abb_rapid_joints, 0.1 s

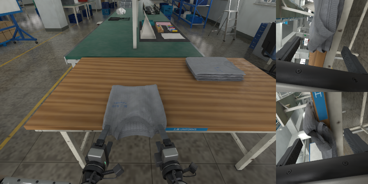R joints 9 32 -63 105 -69 -52 9, 442 -89 1, 98 16 -10, -9 -1 -100, 94. L joints 41 40 -105 107 -55 -76 26, 441 122 1, 98 -14 -10, -9 1 -100, 94. Torso joints 395. Base. Head 0 38. Camera 126 0 481, 79 0 -61, 0 -100 0
T_ROB_R: MoveAbsJ [8.6,32.0,-63.2,104.6,-68.9,-52.1,8.9], vmax, fine, tool0;
T_ROB_R: g_MoveTo 94.4;
T_ROB_L: MoveAbsJ [41.5,40.4,-104.7,106.5,-55.5,-75.9,26.2], vmax, fine, tool0;
T_ROB_L: g_MoveTo 93.6;
Set_torso [394.7];
Set_base [0.0,0.0,0.0];
Set_head [0.0,37.9];

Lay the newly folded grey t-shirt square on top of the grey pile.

T_ROB_R: MoveAbsJ [10.0,30.6,-62.5,102.3,-68.7,-51.3,9.3], vmax, fine, tool0;
T_ROB_L: MoveAbsJ [42.0,39.4,-103.6,104.2,-54.9,-74.7,27.2], vmax, fine, tool0;
Set_head [0.0,38.0];
